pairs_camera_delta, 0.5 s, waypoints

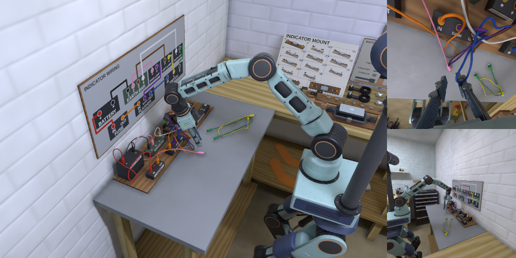R 22 50 1395, 36 67 65, -10 -67 74, 28. Base. Camera 1009, 0 -77 -63

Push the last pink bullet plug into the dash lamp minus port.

position x=+3 y=+21 z=+17 rotation rx=-1.5 ry=+3.1 rz=-9.9 | base forward=+0 left=+0 turn_left=+0.0
